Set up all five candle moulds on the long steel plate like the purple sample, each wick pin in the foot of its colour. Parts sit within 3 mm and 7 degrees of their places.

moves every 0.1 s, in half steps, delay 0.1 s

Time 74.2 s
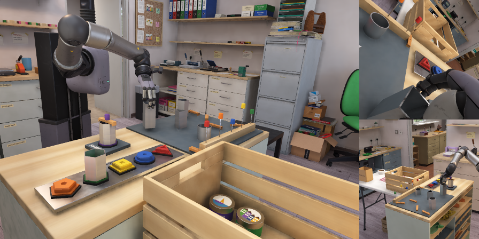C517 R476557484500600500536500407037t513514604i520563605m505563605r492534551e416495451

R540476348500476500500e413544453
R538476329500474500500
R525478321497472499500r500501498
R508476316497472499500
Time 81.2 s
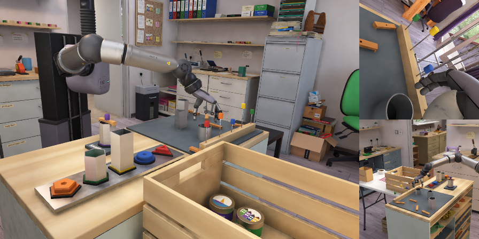C517 R529565469500600500600500496062t513502605i520577605m505576605r492534555e433507456

hold
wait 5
R496508501
R496520501
R497534503
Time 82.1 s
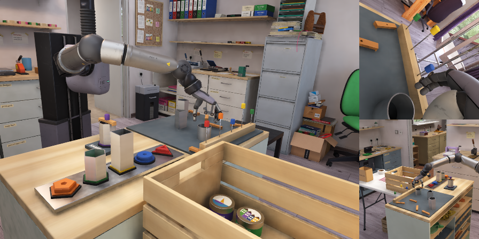C517 R528566469500600500600500496062t513502605i520577605m505576605r492534555e433508456

R499542503
R499536503
R501524502t500504500i500496500m500496500
R499514503t500505500m500495500
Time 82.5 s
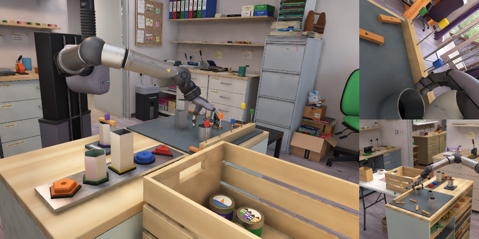C517 R528572469500600500600500496061t513502605i520576605m505576605r492534555e434510456

R499508503t500505500i500496500m500495500
Rt500505500i500495500m500495500
Rt500505500i500495500m500495500
Rt500504500i500495500m500495500
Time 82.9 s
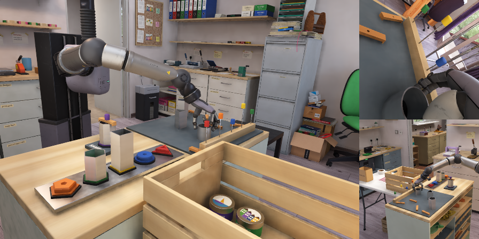C517 R528573469500600500600500496049t513508605i520569605m505569605r492534555e434510456

Rt500499500i500495500m500500499
Rt500507500i499497500m500497500
Rt500516499i499495500m500494499r500500498
R499496503t501523497i499492499m500490498
R499484503i499491499r500500497
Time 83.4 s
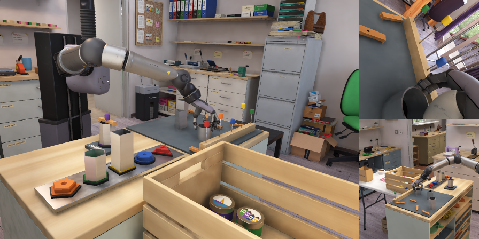C517 R528573469500600500600500496046t513510605i520568606m505568605r492534554e434510456

R496468501i499489498m500489497
R479448494500504500500r500500498e477482487
R455436485500510500500r500500498
R418444470500520500500
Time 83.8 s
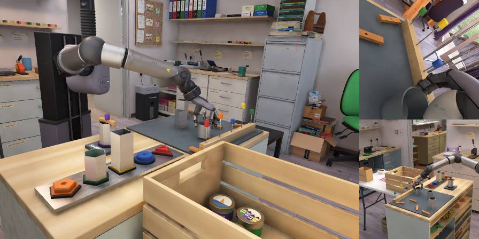C517 R526567468500600500600500494045t513510605i520567605m505568605r492534551e431507455

R382458455500532500500t501521496i499491499r500500498
R355474439500540500500e362488441
R341480422500546500500r500501498e346510442
R347484401500550500500e346532450
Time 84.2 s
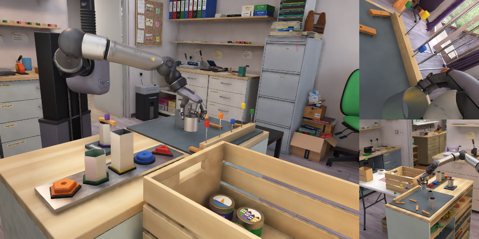C517 R509562460500600500598500479045t513510605i520567605m505568605r492534549e411504446

R363484379500552500500
R387486356501552502500
R409486341501550502500t502520496r500501499
R430490342501546502500
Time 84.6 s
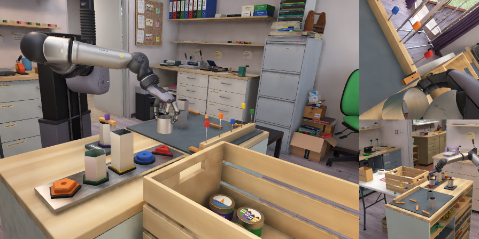C517 R489560441501600500588499453044t513511605i520567605m505568605r492535548e391511441

R446496356499540503500
R462514392499530503500
R474534429498520501500
R487538460
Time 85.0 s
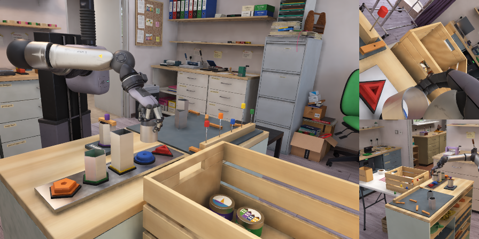C517 R480561418500600501576500435044t513511604i520567605m505568605r492536547e387514441

R494532483
R498522494
R500514500
hold
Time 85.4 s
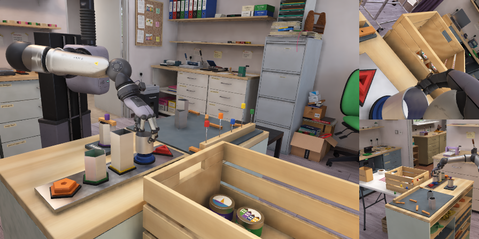C517 R479566416500600500575500434044t513511604i520567605m505568605r492536547e387515440

R499504503
hold
hold
hold
